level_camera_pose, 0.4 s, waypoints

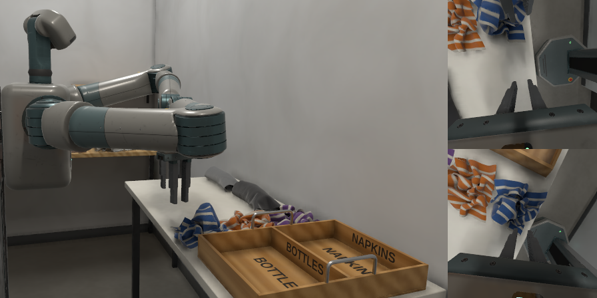R -116 342 1206, 0 100 0, -79 0 -62, 26. L -166 340 1368, 1 100 0, -92 0 -39, 29. Base. Camera 445, 1 16 99, 100 -4 0
R471585551500600500421500438026 L459585592501600500408500461029 B500500500

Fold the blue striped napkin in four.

R471586551500600500421500438026 B494405499
